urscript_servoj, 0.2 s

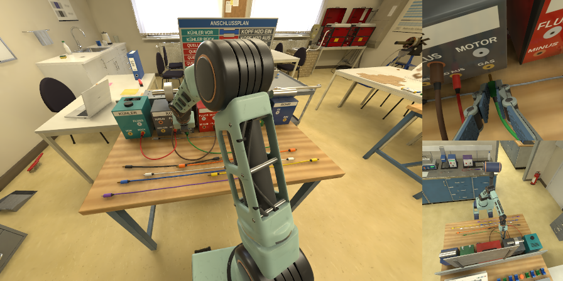R joints -17 28 3 100 -29 24 42, 650 164 59, 54 0 -84, 0 -100 0, 14. Torso joints 252. Base. Head -9 41. Camera 3 122 546, 74 -11 -66, -15 -99 0
servoj([-0.2987, 0.4839, 0.0470, 1.7374, -0.4977, 0.4244, 0.7389])
rq_move(230)
set_torso([0.252])
set_base([0.000, 0.000, 0.0000])
set_head([-0.1508, 0.7200])

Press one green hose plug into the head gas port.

servoj([-0.2882, 0.5052, 0.0535, 1.7056, -0.4909, 0.4329, 0.7252])
rq_move(255)
set_head([-0.1484, 0.7201])
